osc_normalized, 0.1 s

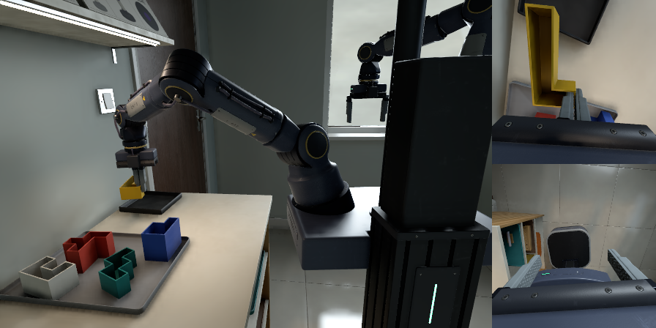R 367 -83 299, 0 0 -100, 0 -100 0, 110. L 159 683 133, 0 0 -100, 9 -100 1, 2. Base. Camera -675 339 431, 96 2 -27, 1 -100 -3

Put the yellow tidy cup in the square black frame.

[0.000, 0.000, 0.000, 0.000, 0.000, 0.000, -1.00, 0.125, 0.073, -0.009, 0.002, 0.000, -0.098, 1.00, 0.000, 0.000, 0.000]
